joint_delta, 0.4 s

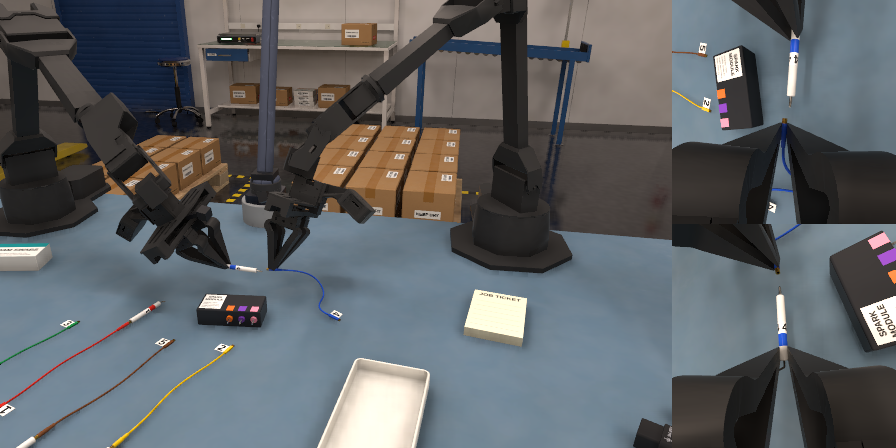R joints 55 29 91 40 47 133, 284 9 846, -20 53 -83, 94 -14 -31, 6. L joints 63 10 116 -19 32 157, 291 99 855, 34 -28 -90, -92 11 -38, 4. Camera 978 302 1224, -91 -15 -40, -16 99 0

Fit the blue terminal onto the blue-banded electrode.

R483523461537563504495 L500500500500500500496
